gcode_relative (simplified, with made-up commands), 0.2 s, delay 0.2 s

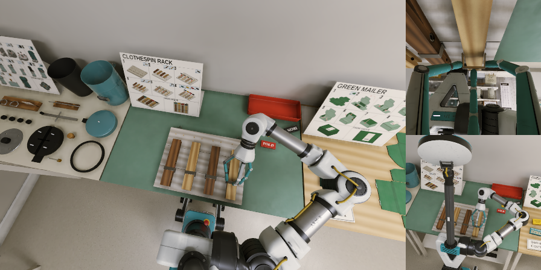R 348 -123 908, -68 6 -73, -40 -86 31, 33, tips 0 -33 199, 30 18 199, 1 0 197. Base. Camera 281 4 1634, 35 7 -93, 18 -98 0

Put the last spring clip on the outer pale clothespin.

G91 G1 X-0.1 Y-0.2 Z-6.7 A0.0 B0.0 C0.0 S18.3
